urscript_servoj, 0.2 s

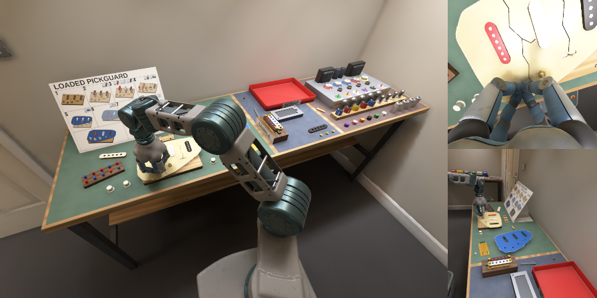R joints 21 -70 37 73 1 69 -163, 527 290 46, 1 0 -100, -85 -52 -1, 0, tips 0 -8 155, 11 0 155, 0 9 155, -9 0 156. Torso joints 475. Base. Head -13 47. Camera 17 145 647, 67 -16 -73, -23 -97 0
servoj([0.3748, -1.2202, 0.6540, 1.2712, 0.0097, 1.2100, -2.8519])
rq_move(255)
set_thumb([0.000, -0.008, 0.155])
set_index([0.011, 0.000, 0.155])
set_middle([0.000, 0.009, 0.155])
set_ring([-0.009, 0.000, 0.156])
set_torso([0.475])
set_base([0.000, 0.000, 0.0000])
set_head([-0.2299, 0.8131])

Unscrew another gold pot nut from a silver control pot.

servoj([0.3865, -1.2277, 0.6624, 1.2601, -0.0058, 1.2169, -2.3470])
set_index([0.010, 0.000, 0.155])
set_middle([0.000, 0.009, 0.154])
set_ring([-0.008, 0.000, 0.155])
set_torso([0.474])
set_base([0.000, 0.000, -0.0002])
